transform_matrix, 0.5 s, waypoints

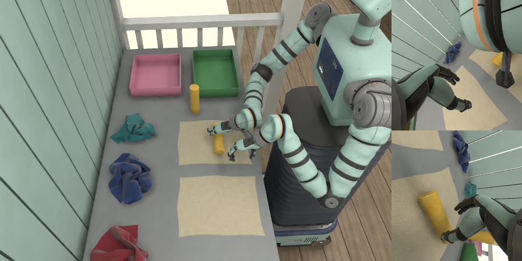R 441 -3 71, 1 -48 -88, 100 3 0, 57, tips 13 4 105, 18 75 105, 3 74 105. L 383 184 156, 0 0 -100, -100 3 0, 51, tips 13 -7 105, 18 -71 106, 4 -71 105. Base. Camera 558 822 1067, -1 -65 -76, -100 4 -2
right matrix: -0.023 1.000 0.012 0.441 0.877 0.026 -0.480 -0.003 -0.480 0.000 -0.877 0.071; gripper: 0.057; thumb: 0.013 0.004 0.105; index: 0.018 0.075 0.105; middle: 0.003 0.074 0.105
left matrix: -0.027 -1.000 -0.004 0.383 -1.000 0.027 0.003 0.184 -0.003 0.004 -1.000 0.156; gripper: 0.051; thumb: 0.013 -0.007 0.105; index: 0.018 -0.071 0.106; middle: 0.004 -0.071 0.105
base: 0.000 0.000 0.000

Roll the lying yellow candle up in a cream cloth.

right matrix: -0.068 0.998 0.004 0.365 0.994 0.068 -0.085 -0.090 -0.085 -0.002 -0.996 0.062; thumb: 0.013 0.005 0.105; middle: 0.004 0.075 0.105
left matrix: -0.120 -0.993 -0.001 0.356 -0.993 0.120 -0.003 0.101 0.003 0.000 -1.000 0.063; gripper: 0.043; thumb: 0.012 -0.011 0.104; index: 0.018 -0.067 0.105; middle: 0.004 -0.068 0.105
